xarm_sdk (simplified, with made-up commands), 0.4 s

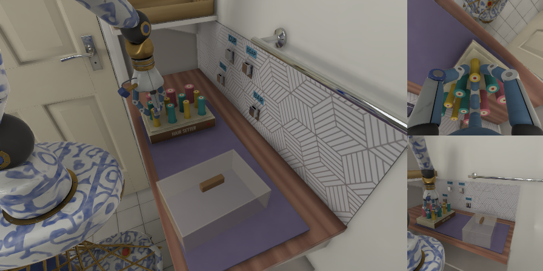R 318 249 110, 0 0 -100, -41 91 0, 23, tips 0 -20 146, 16 9 146, -17 9 146. Base. Camera 430 -358 523, 5 75 -66, 99 -10 -3
arm.set_servo_cartesian([317.7, 248.7, 110.5, 179.9, 0.2, -156.0])
arm.set_gripper_position(137)
arm.move_thumb(0.0, -20.2, 146.1)
arm.move_index(16.4, 9.0, 146.3)
arm.move_middle(-17.0, 9.4, 145.9)
base.move(0.0, 0.0, 0.0)

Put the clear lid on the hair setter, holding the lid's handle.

arm.set_servo_cartesian([319.5, 245.2, 131.1, 179.9, 0.2, -156.0])
arm.set_gripper_position(173)
arm.move_thumb(0.0, -22.0, 146.1)
arm.move_index(18.8, 10.9, 146.3)
arm.move_middle(-19.9, 10.9, 145.9)
base.move(0.0, 0.1, 0.0)
